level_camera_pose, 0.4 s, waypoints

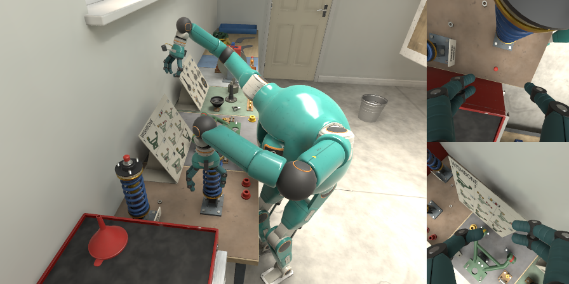R -203 485 1237, -30 93 -22, -59 0 81, 42, tips 0 -30 129, 12 29 130, -12 29 130. L -22 651 656, 1 100 0, 100 -1 6, 85, tips 0 55 146, 12 -47 147, -12 -47 147. Base. Camera 895, 0 58 81, 100 0 0
R449621559470593478441500581042t500500500i500500500m500500500 L494663414501600500600499506085t500500500i500500500m500500500 B500500500

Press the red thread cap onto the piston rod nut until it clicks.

R449622559470593478441500581042t500499500i500501499m500501499 L493689406500600499587500550054t500486500i500519500m500519500
